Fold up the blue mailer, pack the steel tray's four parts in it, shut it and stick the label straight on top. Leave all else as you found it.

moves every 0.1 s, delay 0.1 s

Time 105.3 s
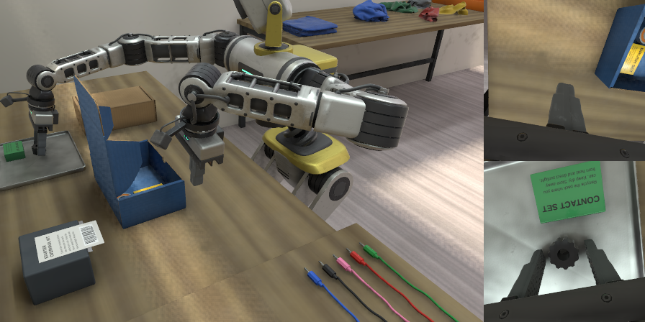C531 R352649514480597487447500585052e415590571 L479614422491598515448482584000e554568400

R500500500500500500473
hold
hold
hold
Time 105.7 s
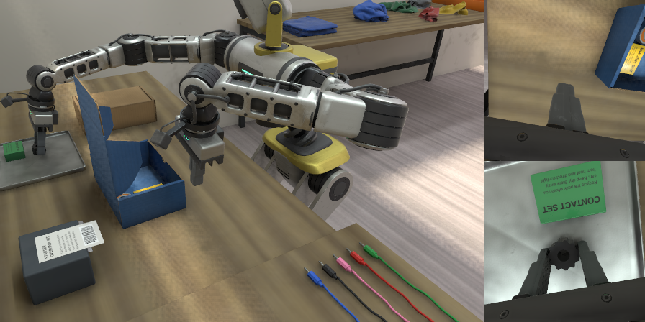C531 R352649514480597487447500585033e415590571 L479614422491598515448482584000e554568400

R500498500
R500491500e500492501
R500481500500500500490
R500470500
R501462500
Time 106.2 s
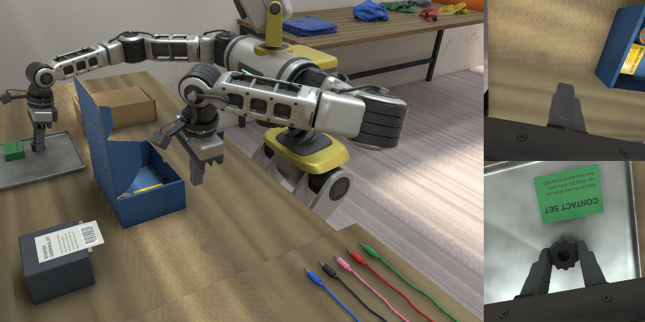C531 R352644514480597487447500585033e415586571 L479614422491598515448482584000e554568400

R504455500
R510452500
R525462500
R540476500e506485528
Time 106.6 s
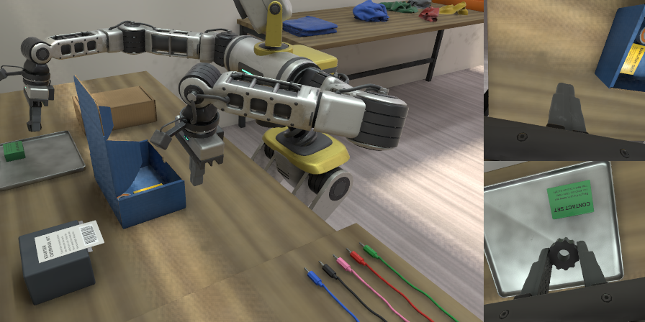C531 R355626514479597487447500585033e416578575 L479614422491598515448482584000e554568400

R550490500
R553497499
R554501499
R554501500
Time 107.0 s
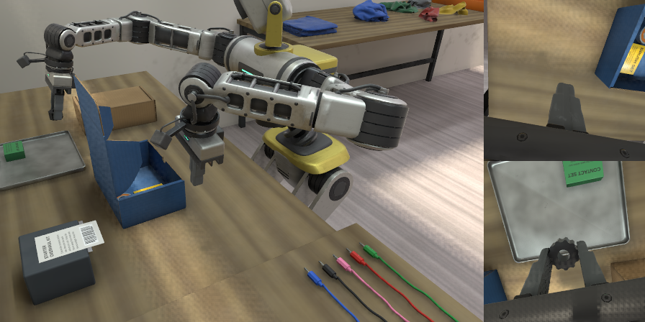C531 R376621514479597487447500585033e419576587 L479614422491598515448482584000e554568400

R555501500
R555500499
R554500499e504495508
R554500498
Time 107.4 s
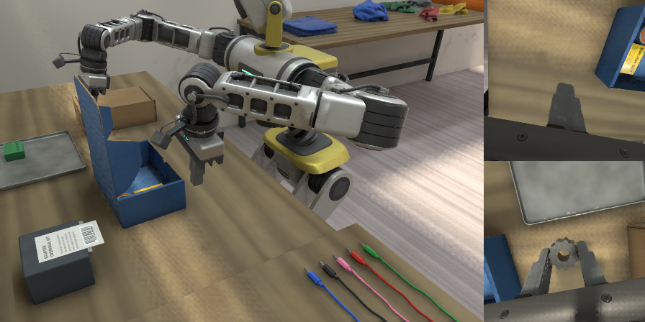C531 R399621514479597487447500585033e421576593 L479614422491598515448482584000e554568400

R554501494
R552502488
R546502476
R540502466
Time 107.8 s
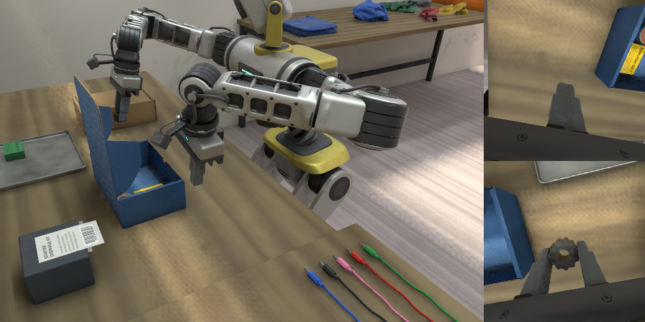C531 R421622511479597487447500585033e419573587 L479614422491598515448482584000e554568400

R532502458e492488447
R525502453e495489445
R517503450e499494444
R509504450e502499448
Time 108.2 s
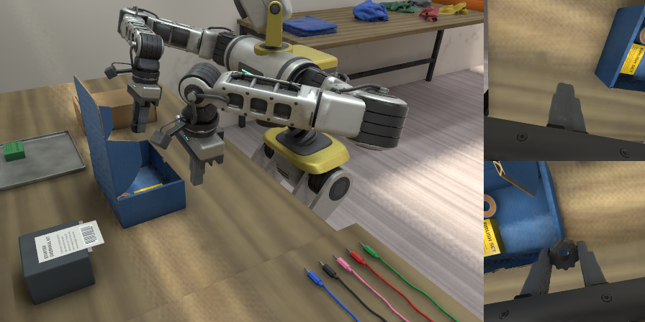C531 R434623493480597488447500585033e417569563 L479614422491598515448482584000e554568400

R493504453e504502458
R479504458e504504468
R475504467
R480502477
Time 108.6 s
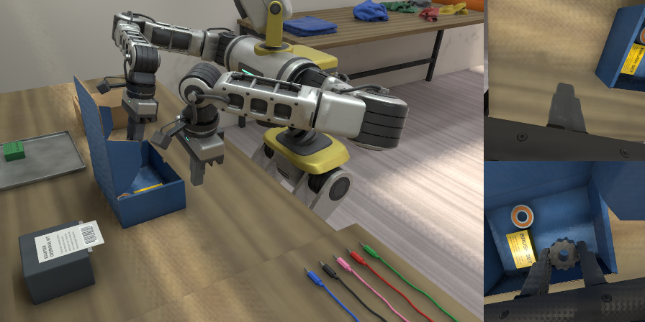C531 R430625474480597488447500585033e419571548 L479614422491598515448482584000e554568400

R489501489
hold
hold
hold
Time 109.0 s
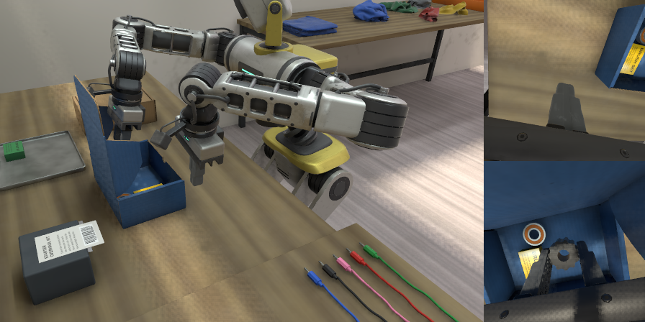C531 R426625469480597487447500585033e419571546 L479614422491598515448482584000e554568400

R497510499
R495522497
R492535495
R491542494
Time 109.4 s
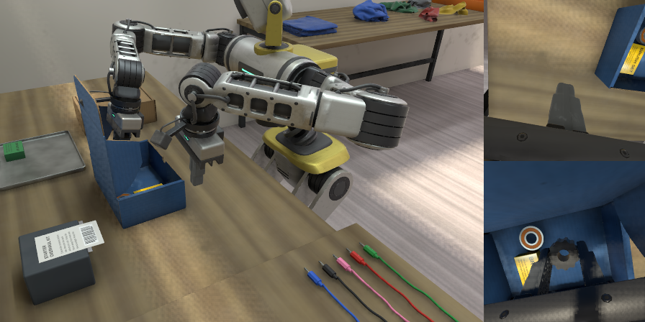C531 R424634468480597487447500585033e419576545 L479614422491598515448482584000e554568400

R492539495
R494529497e500511497
R496520498e501506496
R496515498500500500510e500507497 Le500498501
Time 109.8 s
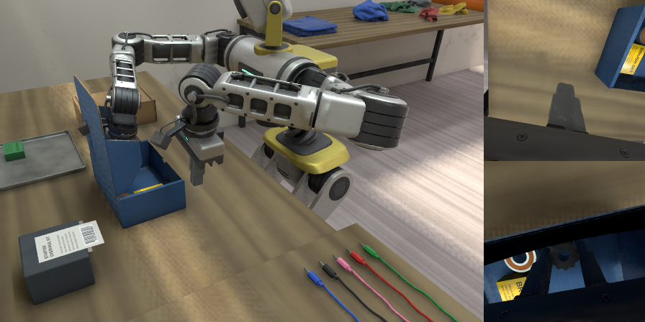C531 R421647467480597487447500585033e419582543 L479614422491598515448482584000e554569400

R498508498
R500501500
R503491502
R504479503
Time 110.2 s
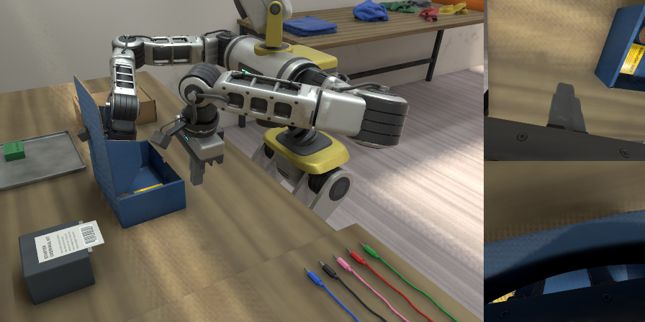C531 R421648466480597487447500585043e419583543 L479614422491598515448482584000e554568400

R507465504
R511455507500500500503
R515453513
R519459519500500500506e501474514
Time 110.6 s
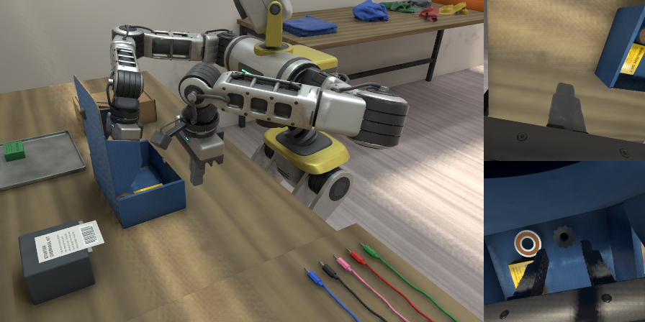C531 R426631470480597487447500585046e419575547 L479614422491598515448482584000e554568400

R525474529
R527487539500500500506
R516495547
R501497550501500500505
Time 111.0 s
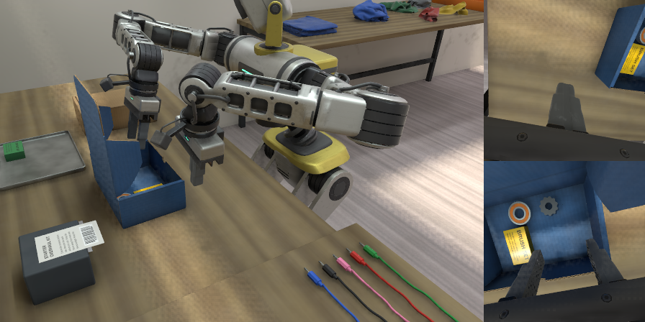C531 R435623485479597486447500585056e417569559 L479614422491598515448482584000e554568400

R488498550
R479498549501500499506
R471498545e507508556
R465499540500500500505e511507550
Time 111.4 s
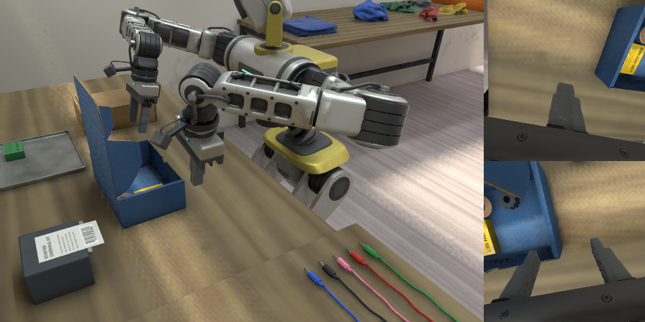C531 R427622506480597487447500585067e418572582 L479614422491598515448482584000e554568400

R458500529499501502500
R452501519499501503505
R448502510499501503500
R446502504499501503506
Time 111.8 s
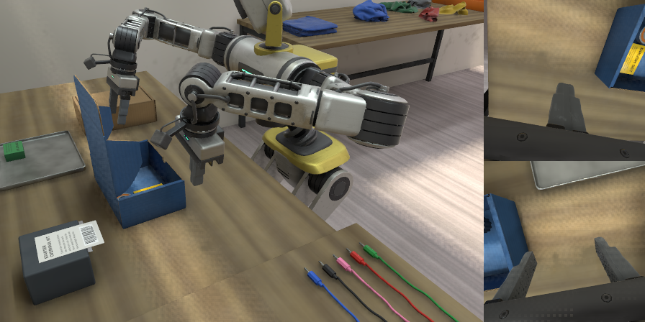C531 R407622514477596485447500585077e421576594 L479614422491598515448482584000e554568400

R446502501499501503500
R446502500499501503505
R446501500498501503500e496500490
R446501500498501503505e496499489
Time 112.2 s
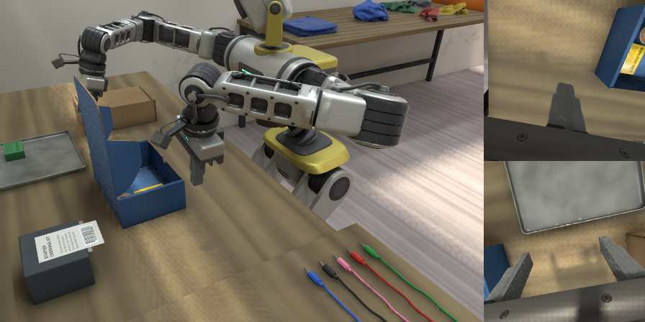C531 R384623515474595484449500586088e420577592 L479614422491598515448482584000e554568400

R446501500498501504500
R447502500499501504505
R447501500498501503500
R447502499498501503497
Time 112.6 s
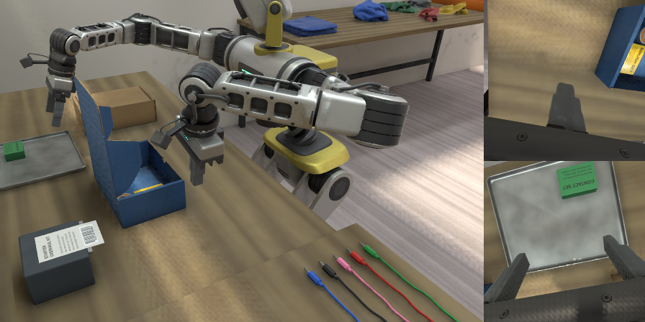C531 R361624515469594482450500586098e418579585 L479614422491598515448482584000e554568400

R449508498498501503500
R456516496498501504491
R470521495
R484520494
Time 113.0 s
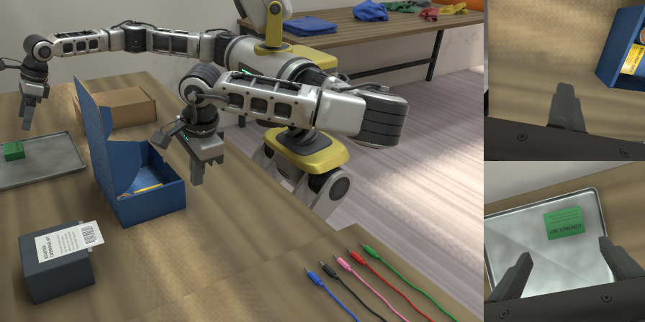C531 R343630514466592480451500587087e415583573 L479614422491598515448482584000e554568400

R494513495
R498505497500500501500
hold
hold
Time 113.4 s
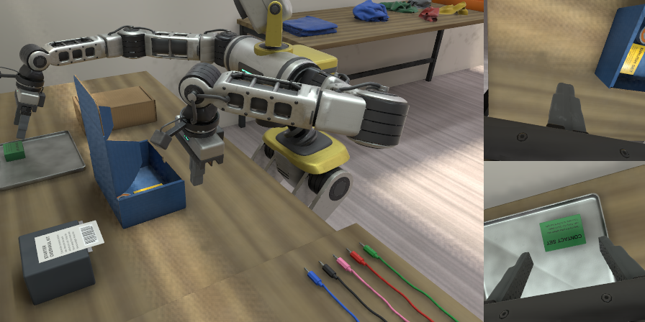C531 R341633513465592480451500587087e415584571 L479614422491598515448482584000e554568400

hold
hold
R498508498e501500498
R494517496
R490527494500500500500
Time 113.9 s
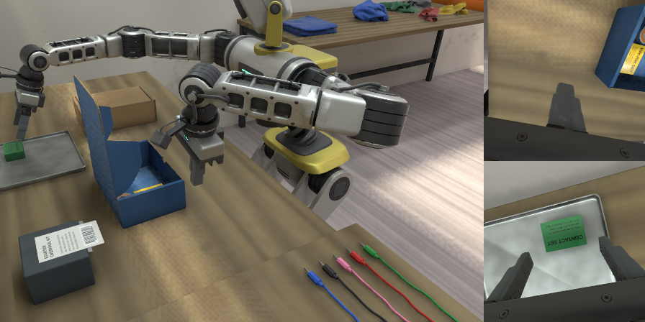C531 R341635512465592480451500587087e415585569 L479614422491598515448482584000e554567400

R488532493
R490528494
R493520496
R495511497
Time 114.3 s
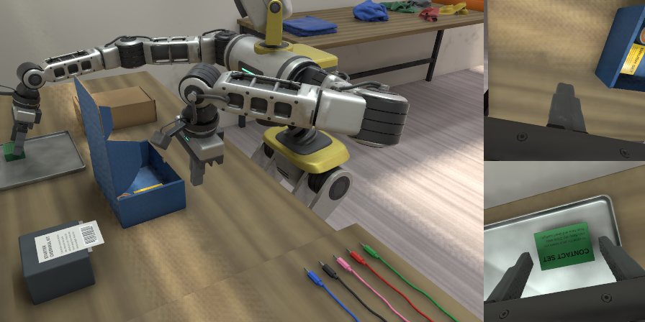C531 R336647510465592480451500587087e415591561 L479614422491598515448482584000e554567400

R497505498
hold
hold
R500500501500500500476
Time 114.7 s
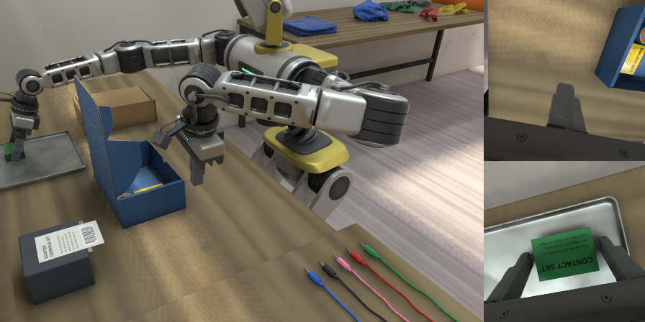C531 R336649509465591480451500587087e416592559 L479614422491598515448482584000e554567400

hold
hold
hold
R500498500
R500491500
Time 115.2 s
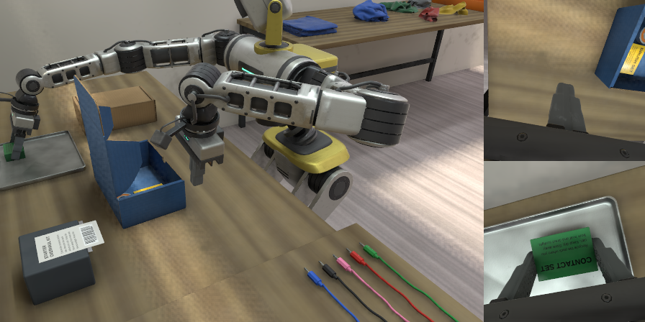C531 R336649509465591480451500587068e415592559 L479614422491598515448482584000e554567400

R500480500500500500490
R500468500
R501460500
R506453500
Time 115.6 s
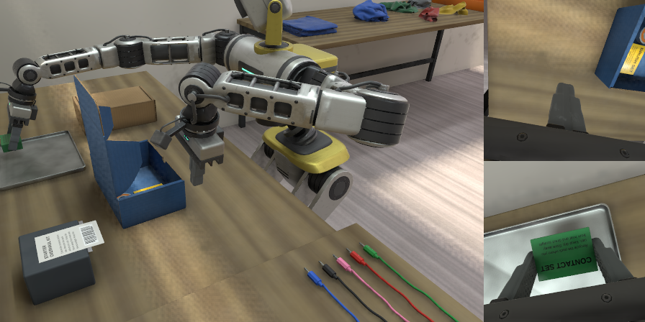C531 R336637509465591480451500587068e415586560 L479614422491598515448482584000e554567400

R514452500e501474518
R526465501
R537483502
R545493503500499500500
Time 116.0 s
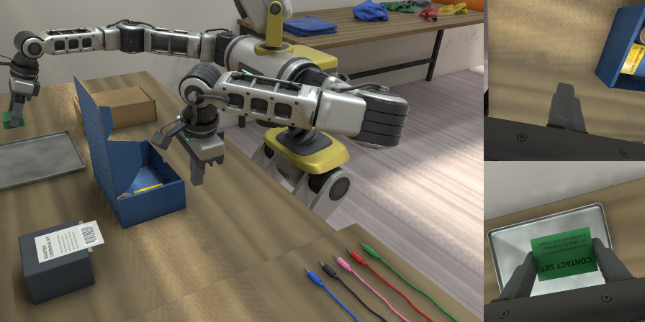C531 R346622510464591480451500587068e416578572 L479614422491598515448482584000e554568400

R551497502
R555500502500499499500
R556501502500499499500e508497529
R556501502e509496527
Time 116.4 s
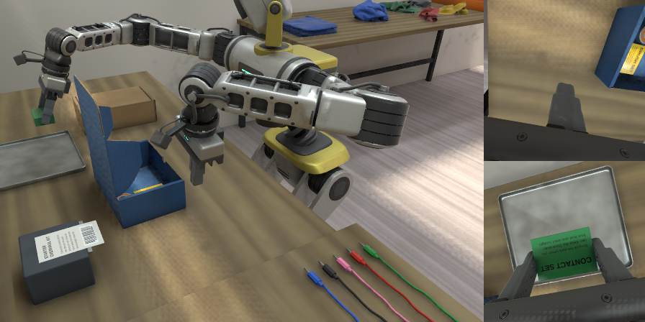C531 R368621511465591480450500586068e418577587 L479614422491598515448482584000e554568400

R556501502500499499500e508497522
R556500502500499499500
R556500502500499499500
R556500502500499500500
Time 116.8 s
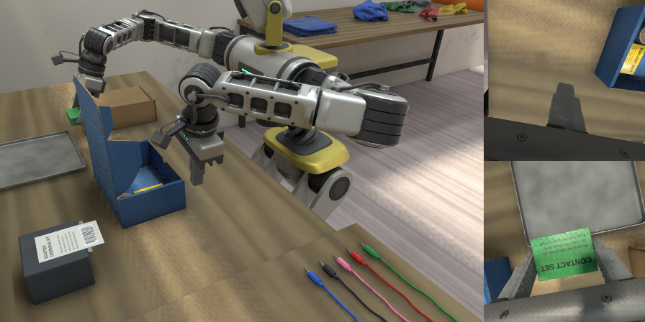C531 R392621513465591479449500586068e421577595 L479614422491598515448482584000e554568400

R556500502
R556501499500499499500e501494500
R555501493500498499500
R551501482
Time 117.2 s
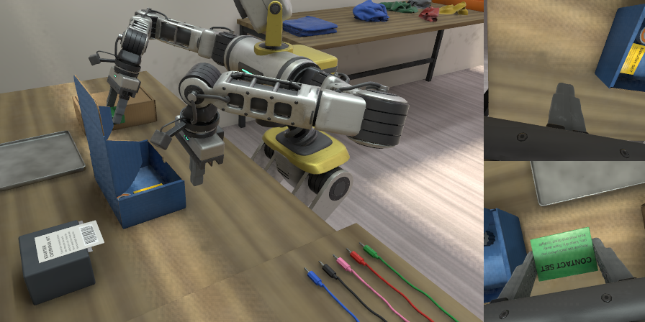C531 R415622513465591479447500585068e422575595 L479614422491598515448482584000e554568400

R545501470
R537503460
R529503453e491489437
R518503449e496492439
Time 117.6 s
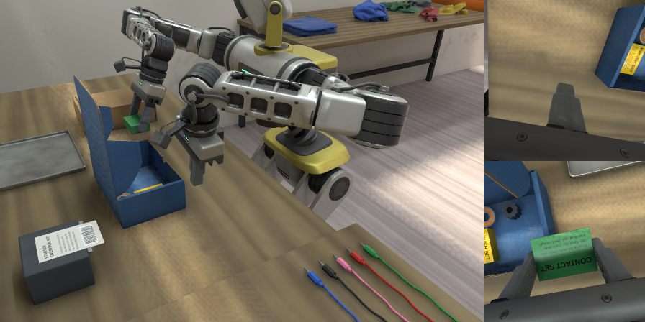C531 R432623497466591479447500585068e417570573 L479614422491598515448482584000e554568400

R507504447e500497445
R498506454
R491505466
R490504480
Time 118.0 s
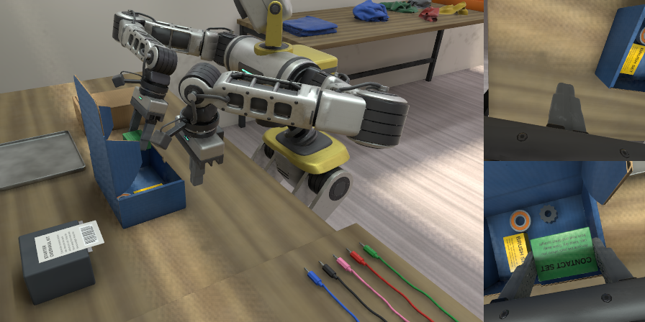C531 R433625478466592479447500585068e418570554 L479614422491598515448482584000e554568400

R494502491
hold
R500499500
hold
R500505500
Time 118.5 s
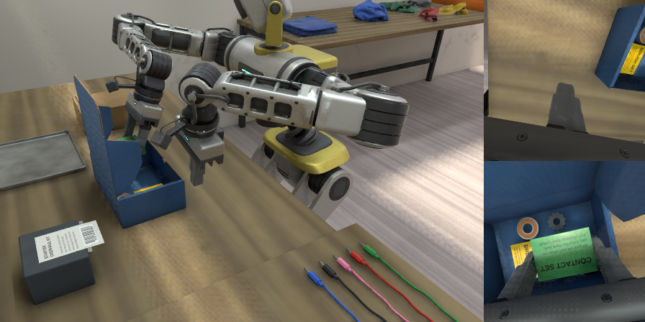C531 R431625476466591478447500585068e418571552 L479614422491598515448482584000e554568400

R500514501
R500528501
R500539500
R500541500e499519494
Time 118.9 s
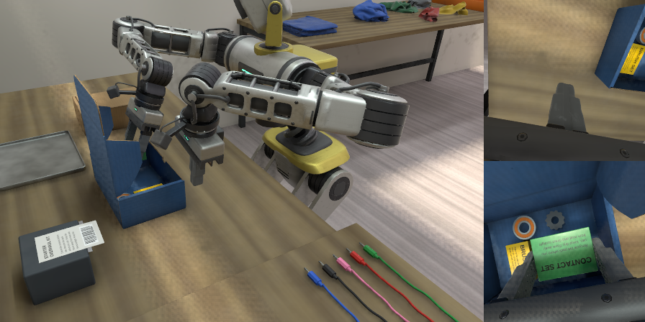C531 R431634476466591478447500585068e417577552 L479614422491598515448482584000e554568400

R500533500e499513497
R500524500
R501518500
R501513500500500500510
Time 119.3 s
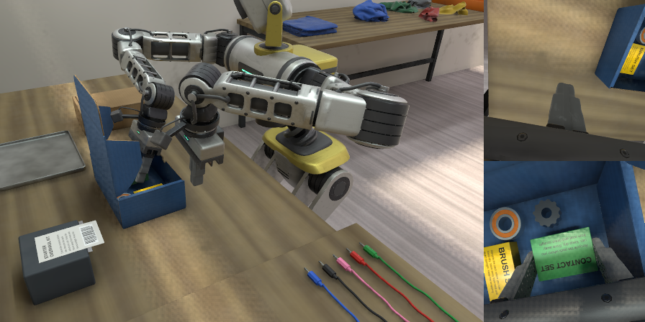C531 R431647476466591478447500585068e417582550 L479614422491598515448482584000e554568400

hold
hold
hold
R500494500 L496497498499500500500
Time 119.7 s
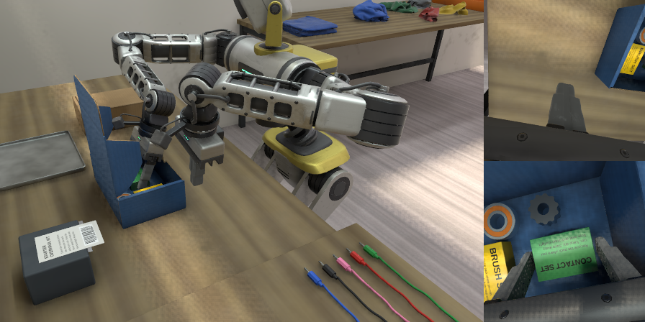C531 R431649476466591478447500585078e417583550 L479614422491598515448482584000e554568400

R500485500 L488491495497500501500
R500473500 L477482492495499503500
R500460500 L467474488494499504500
R502453505500500500491e502474508 L461469486493499505500
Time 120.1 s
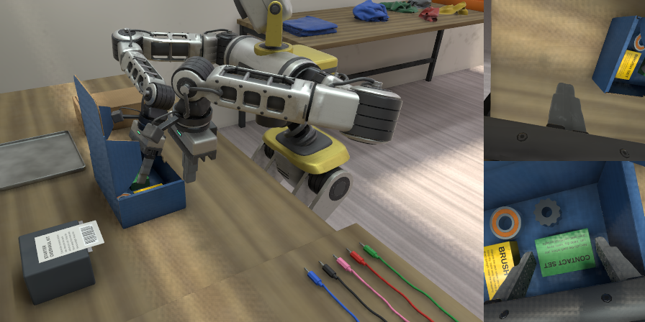C531 R431641476466591478447500585078e417578551 L472609419488599510448485584000e547563401

R506455512e502474513 L458468485492499505500
R508465524500500498478e501481523 L457469489491500506500
R507480536499499496500 L455471495491500506500
R500490543498498492480 L453472502492499506500
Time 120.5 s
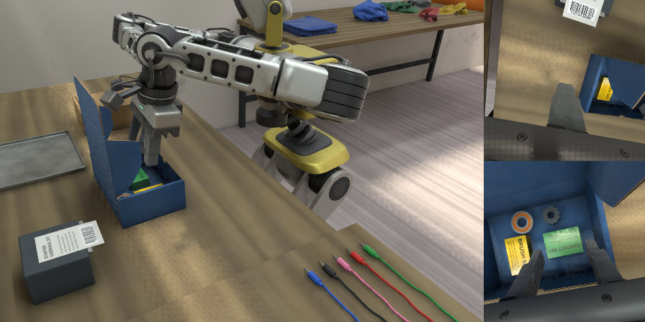C531 R434624483467592478446501584047e417570562 L454596414481598499448491585000e533556406

R489494544498498486500 L452475509492499505500e462481523
R481495543498497483482 L453478514491499505500e462482526
R479496543497497482500 L454480520491499506500e463485529
R481496537497497485490 L458485528494499505500e465490530
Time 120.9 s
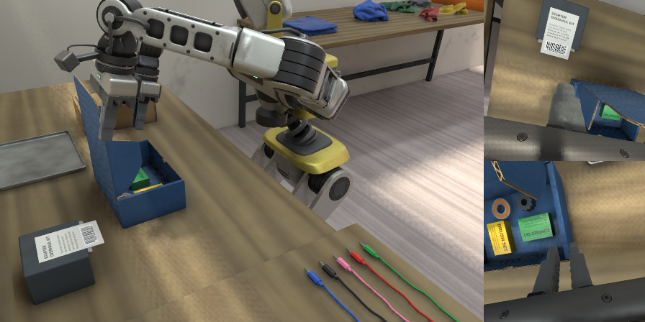C531 R429621502487596474445515582009e419576589 L434585418474596486447498585000e516549417

R485497528498498488500 L463491536497500503500e466493531
R491498517499498493500 L468496542499500501500e467496531
R496499507 L472499546e470498532
R499500501500500499500 L477500542e475499530
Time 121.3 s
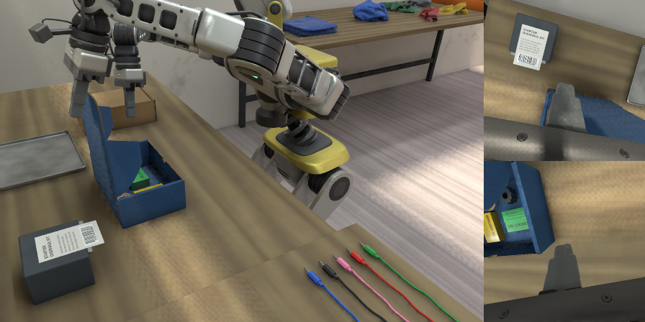C531 R423620512502596471445526580000e423579600 L419581433471594482447500585000e501547431

L483500532
L490500519
L496500508
L499500501
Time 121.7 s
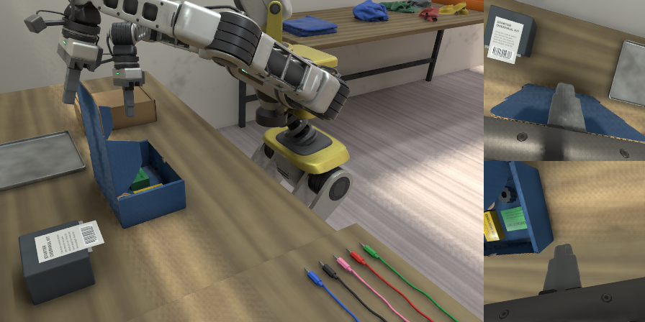C531 R423620512503596471446526580000e423579599 L412582445471594482447500585000e496547438

hold
hold
R497499497501500499500 L510501502
R494497493502500497500 L522503506
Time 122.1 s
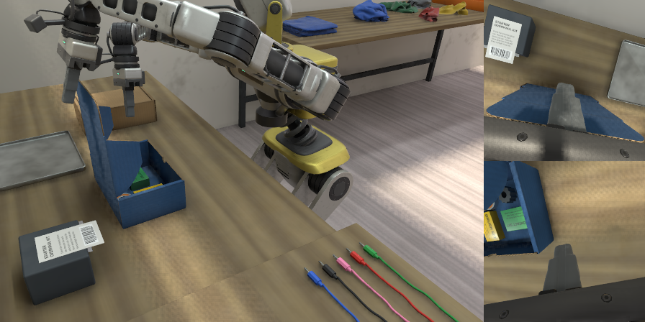C531 R422620512503596471446526580000e423579599 L413582446471594482447500585000e497547436

R490495488504500494500 L531503513
R485494484505500492500 L535503519e524488485
R481494480505500491500 L539506524e524488487
R480493479506500490500 L542511525e523491487
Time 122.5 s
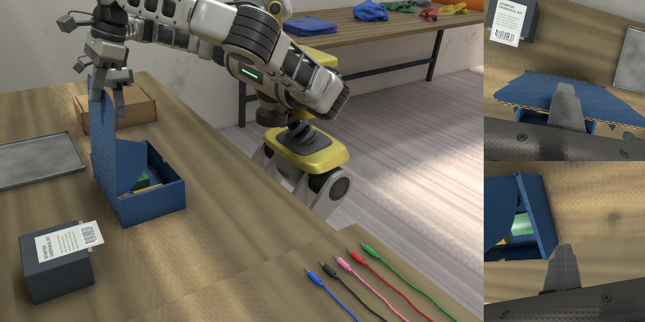C531 R417617505514597478449526582000e419577588 L428583453471594482447500585000e507542430

R480493478506500490500 L543518526e520494488
R481493478506500490500 L542524525e517496490
R483494481506500492500 L540529524e512498492
R487495482505500493500 L538533523e508500494
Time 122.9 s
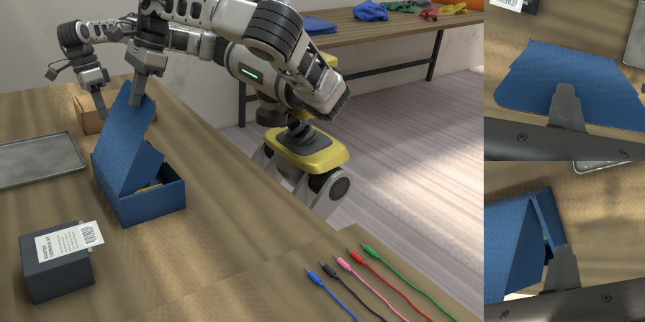C531 R409615496528595487452525584000e416575571 L445593464470594482447500585000e514540425

R497500473 L535539522e502502497
R509506463 L532543520e498503499
R518511458 L528545517
R523515458 L524546514
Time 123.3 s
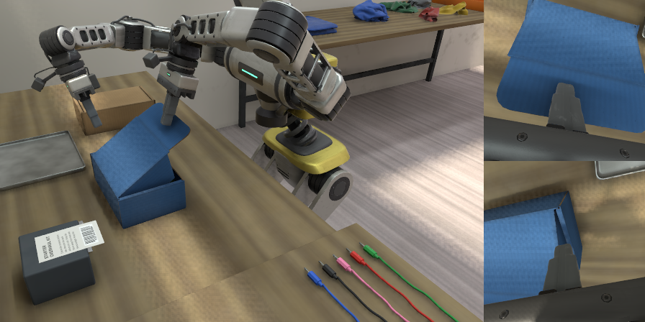C531 R412616482531594489453525585000e416576556 L458610473471594482447500585000e514541425

R525518459 L518546511
R525519461e507504470 L514543509
R522521468 L509531506
R517521477 L505518503
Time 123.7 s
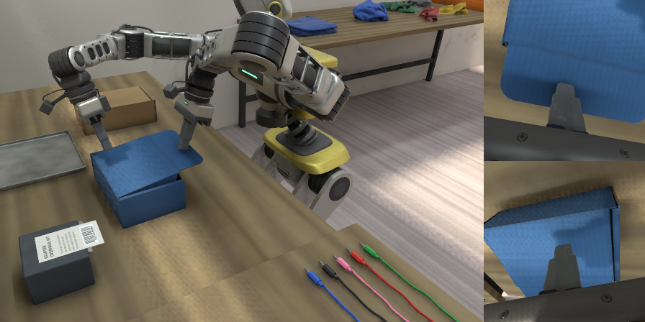C531 R422624466531595489453525585000e419578543 L465627476471594482447500585000e507546426

R509514488 L502508501
R503505496
hold
hold
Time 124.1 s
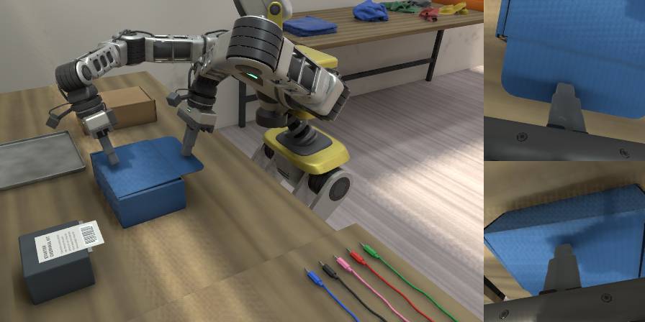C531 R425628463531595489453525585000e420580540 L465629477471594482447500585000e506546427

hold
R500506500
R500511500 L500502500
R500510500 L501510501500500499500e495500502
R499506500 L502519501501500498500
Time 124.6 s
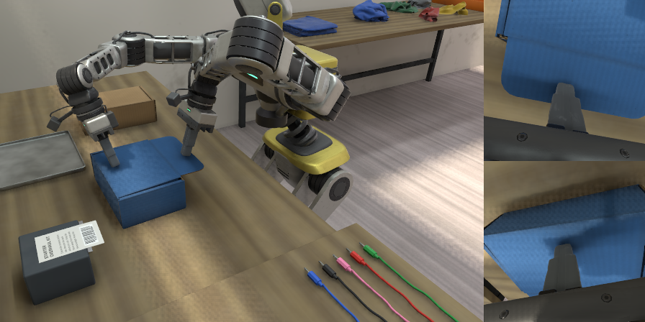C531 R425630463531594489453525584000e420581541 L465630477471594482447500585000e505547427

L503523502502500497500
L504524502502500496500
L505523503503500495500
R499505500 L504524502503500495500
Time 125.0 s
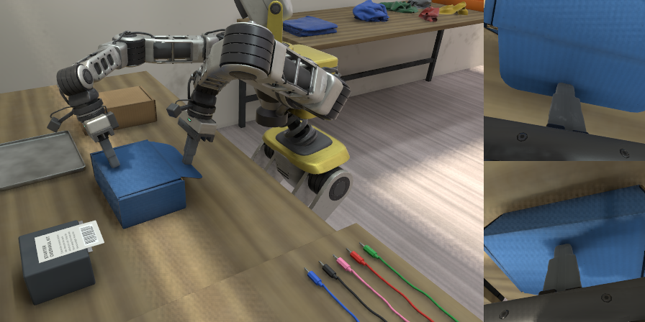C531 R425630463531594488453526584000e420581541 L466638478474595484447500585000e501551427

L502523500502500496500
L499520499
R499503500 L496508497
R499501500 L491492495499500502500
